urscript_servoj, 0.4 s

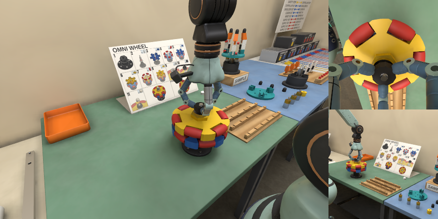R joints 21 -8 138 4 42 20, 244 -102 142, -2 -1 -100, 71 -70 -1, 31, tips 0 -24 131, 22 11 132, -19 11 132. Torso joints 211. Base. Camera 41 247 376, 61 -60 -51, -71 -71 -2
servoj([0.3742, -0.1451, 2.4002, 0.0777, 0.7350, 0.3480])
rq_move(200)
set_thumb([0.000, -0.024, 0.131])
set_index([0.022, 0.011, 0.132])
set_middle([-0.019, 0.011, 0.132])
set_torso([0.211])
set_base([0.000, 0.000, 0.0000])

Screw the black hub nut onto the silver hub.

servoj([0.3839, -0.1387, 2.3976, 0.1028, 0.7390, 1.2472])
rq_move(226)
set_thumb([0.000, -0.011, 0.123])
set_index([0.001, -0.001, 0.117])
set_middle([-0.004, 0.004, 0.123])
